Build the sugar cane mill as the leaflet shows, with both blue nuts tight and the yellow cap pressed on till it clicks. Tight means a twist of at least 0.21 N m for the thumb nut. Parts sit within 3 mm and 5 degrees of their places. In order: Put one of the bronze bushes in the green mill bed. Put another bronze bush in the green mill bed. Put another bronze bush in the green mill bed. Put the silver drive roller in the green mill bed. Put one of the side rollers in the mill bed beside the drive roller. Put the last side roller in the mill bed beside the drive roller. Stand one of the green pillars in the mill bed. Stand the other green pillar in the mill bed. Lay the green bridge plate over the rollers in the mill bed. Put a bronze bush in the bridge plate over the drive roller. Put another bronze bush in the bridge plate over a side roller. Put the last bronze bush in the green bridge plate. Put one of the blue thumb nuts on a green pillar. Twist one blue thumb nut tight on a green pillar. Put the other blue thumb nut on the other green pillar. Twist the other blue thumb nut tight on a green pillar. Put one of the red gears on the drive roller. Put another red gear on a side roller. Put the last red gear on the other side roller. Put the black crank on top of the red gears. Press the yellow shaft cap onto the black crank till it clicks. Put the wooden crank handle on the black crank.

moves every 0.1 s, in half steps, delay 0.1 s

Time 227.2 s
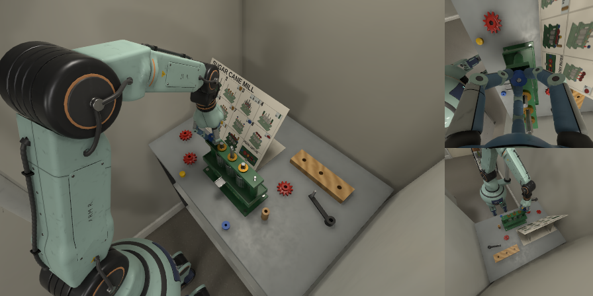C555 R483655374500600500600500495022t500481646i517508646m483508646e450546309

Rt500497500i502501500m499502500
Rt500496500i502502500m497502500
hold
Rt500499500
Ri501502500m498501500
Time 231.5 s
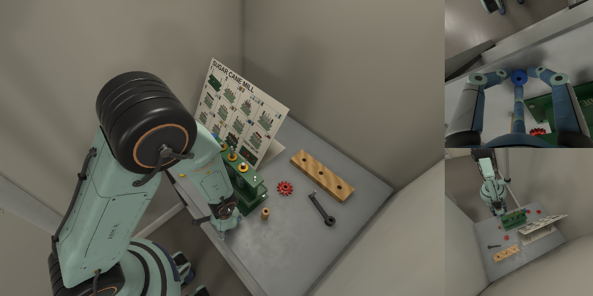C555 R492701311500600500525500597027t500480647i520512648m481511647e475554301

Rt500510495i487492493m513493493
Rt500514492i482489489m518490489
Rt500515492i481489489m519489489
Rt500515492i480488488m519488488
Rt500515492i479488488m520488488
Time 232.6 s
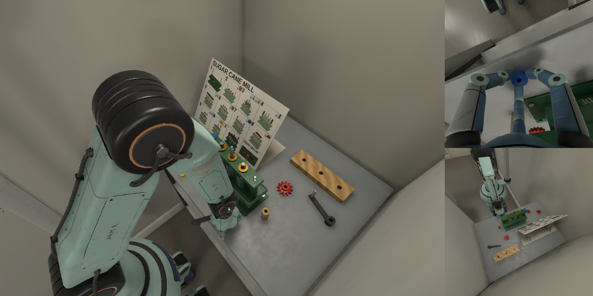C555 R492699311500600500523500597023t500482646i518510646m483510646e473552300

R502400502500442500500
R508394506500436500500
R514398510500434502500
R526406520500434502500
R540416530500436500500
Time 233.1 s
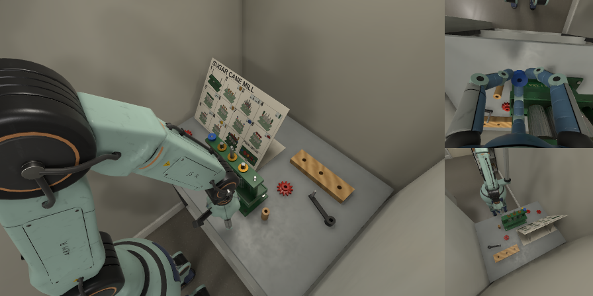C555 R493673312500600501472499596023t500481646i518510646m483510646e452538286

R550422539500436500500
R556422547500434502500
R561424551500432502500
R561432551500434500500
R557452549500442500500
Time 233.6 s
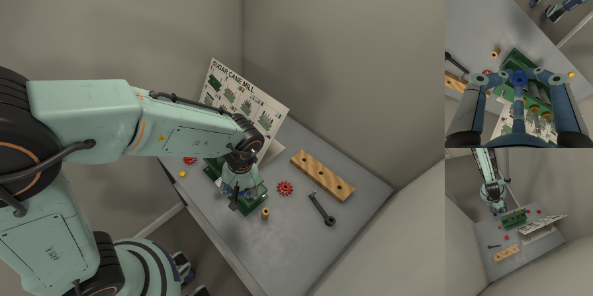C555 R506650323499600501421499562023t500481646i518510646m483510646e449537284

R548476543500452500500
R532506528502470500500
R514524512502484500500
R504520502
R500508500500498498500
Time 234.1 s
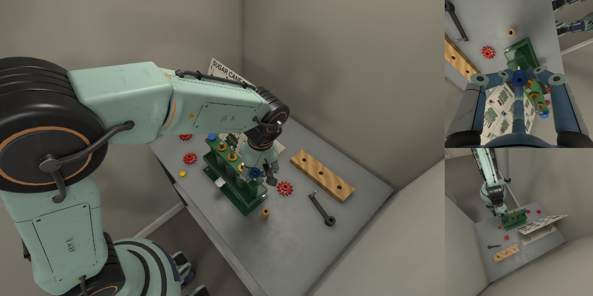C555 R517646332498600500404498528023t500481646i518510646m483510646e456540290

hold
hold
hold
R500504502
R500508502
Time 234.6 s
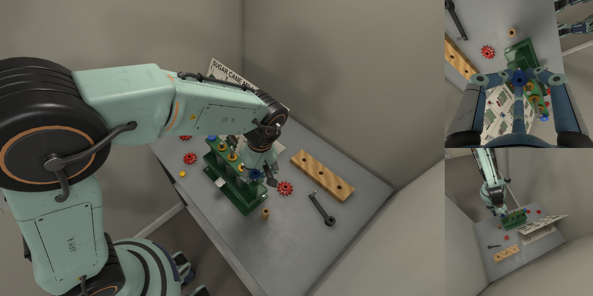C555 R517647332499600500404499527023t500481646i518510646m483510646e456540290

R500510504
R500510504
R500510502
R500510500
R500510500
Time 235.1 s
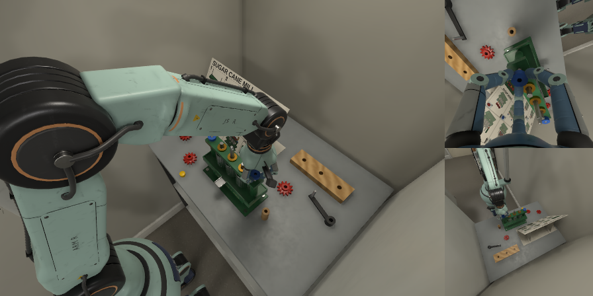C555 R517650333499600500404499527023t500481646i518510646m483510646e457541291

R500510500
R500510500
R500510500
R500510500
R500510500
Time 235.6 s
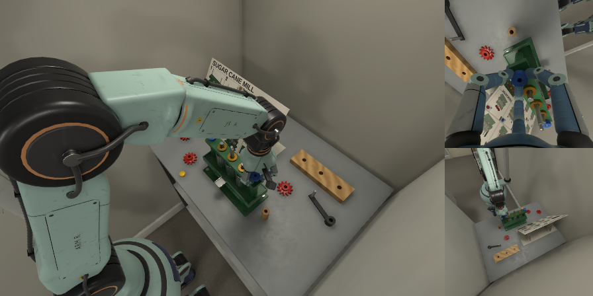C555 R517653333499600500404499527023t500481646i518510646m483510646e458542292

R500510500
R500510500
R500500500
hold
hold
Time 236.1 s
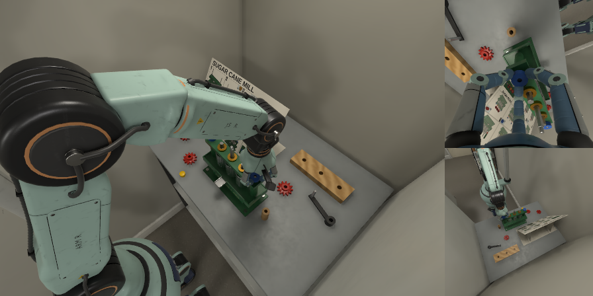C555 R517654333499600500404499527023t500482646i518510646m483510646e459542292

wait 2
Ri479486487
R500500500500514500500
R500500500502558502500
R500500498502598502500
R498500498500614502500
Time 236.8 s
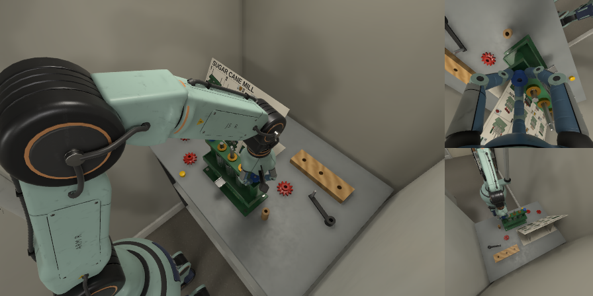C555 R517654333499600501416498554023t500481646i518509646m484510646e459542292

R498500500500616502500
R496500500500616502500
R496500500500614502500i478489487
R496500500500616502500
R496500502500616502500
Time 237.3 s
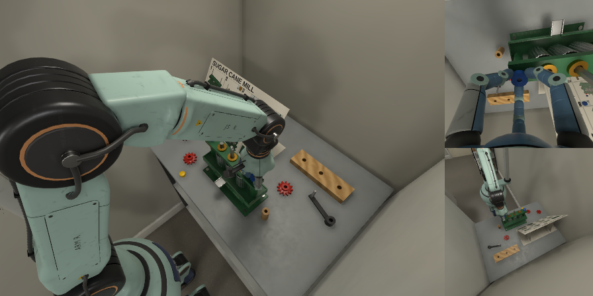C555 R517654332500600502508498600023t500481646i518510646m483510646e458542291

R496500502500616502500
R496500504500616502500
R496500504500616500500
R496500504500616500500
R498500504500616502500
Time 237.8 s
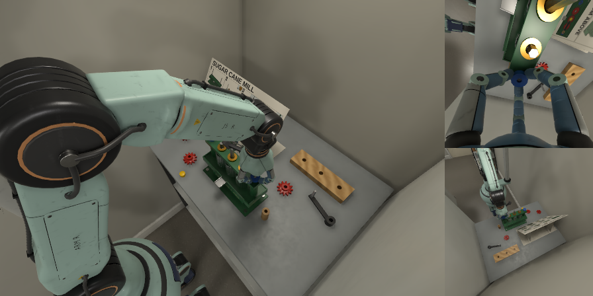C555 R516654332501600501592499538023t500482646i517510646m483510646e458541292

R498500506500616502500
R498500506500616500500
R500500506500616500500
R500500506500614500500i480486488m522486487
R500500504502616500500
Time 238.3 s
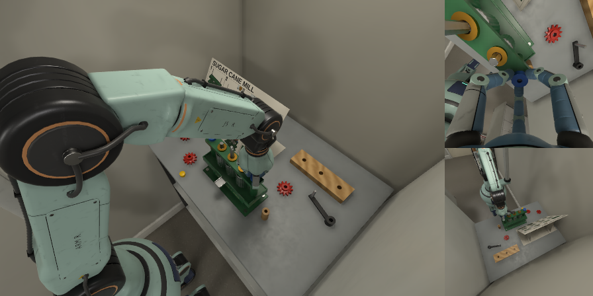C555 R516654333500600499577499436023t500482646i517511646m483510646e458542292

R502500504502616500500
R502500504500616502500
R502500504500618502500
R502502502500618500500
R502500502500614500500
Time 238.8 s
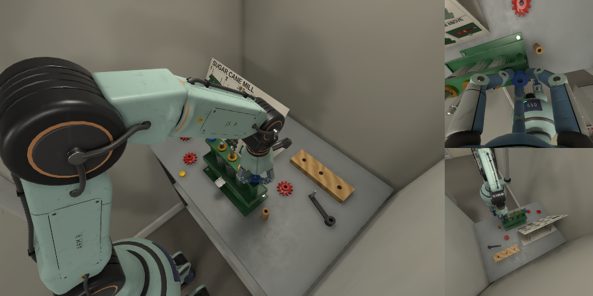C555 R517654333499600500478499402023t500482646i518511646m483510646e459542292

R502500502500600500500
R502500502500558500500
R502500502500518500500
hold
hold
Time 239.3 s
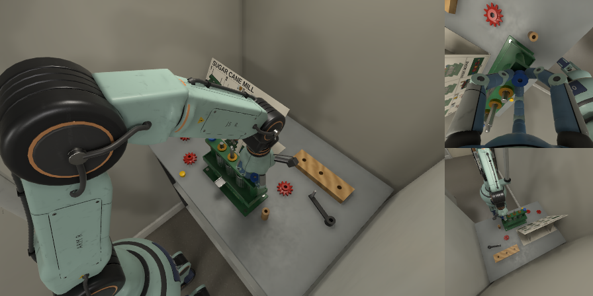C555 R517654333499600500428499431023t500482646i518510646m483510646e459542292

Rt500511495i485491492m514490492
Rt500503499i496498499m504498499
Rt500498500i501501500m499501500
Rt500496500i503501500m497501500
Rt500496500i503501500m496501500
R500502500t500497500
Rt500498500m499501500
Rt500498500m499500500
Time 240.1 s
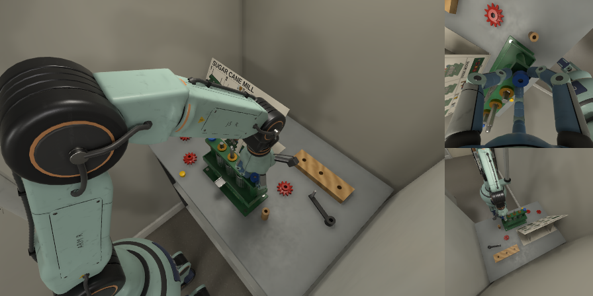C555 R517654333499600500428499431032t500477646i522512647m479513647e459542293

R500498500500486500500t500498501m499500500
R500494500500444500500
R500490500500406500500t500499500
R500488498502390500500t500499500
R500490498502388500500
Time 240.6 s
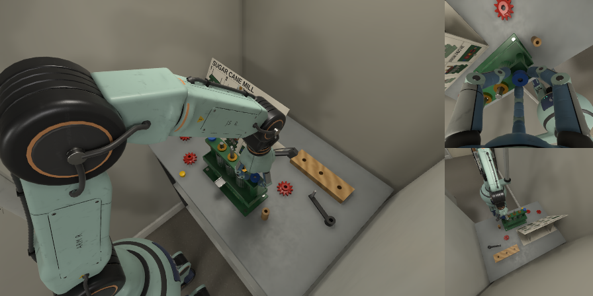C555 R517653333499600500460499408035t500475647i522513647m478513647e459542292

R500494500500386500500
R500498500500386500500
R500500500502388500500
R500500500502386500500
R500500500500386498500
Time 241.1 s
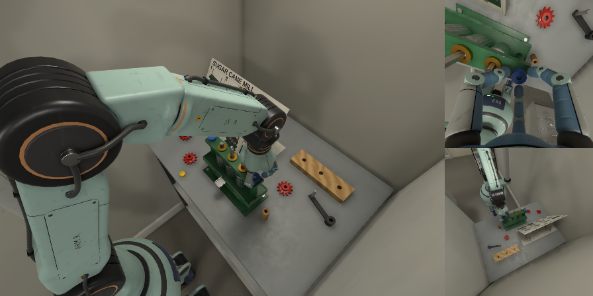C555 R517651333499600500560501420035t500474647i522513647m478513647e458542292

R500500500500388498500
R500500500500390500500
R500500500500386500500
R500500500500386500500
R500500500500386500500
